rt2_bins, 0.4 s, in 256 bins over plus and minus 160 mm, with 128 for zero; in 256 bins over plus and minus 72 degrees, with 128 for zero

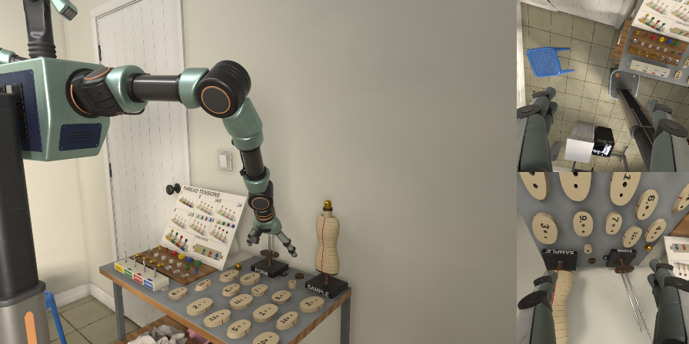R 407 -513 182, 52 14 -84, -5 99 14, 126, tips 0 -75 146, 12 74 147, -12 74 147. L 314 326 527, 0 0 -100, 0 -100 0, 126, tips 0 75 145, 12 -74 147, -12 -74 147. Base. Camera -498 -995 591, 85 50 -16, 50 -87 -2

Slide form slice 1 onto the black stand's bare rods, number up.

0 106 112 112 123 126 118 0 128 128 128 128 128 128 128 128 128 128 128 128 128 128 128 0 128 128 128 128 128 128 128 128 128 128 128 128
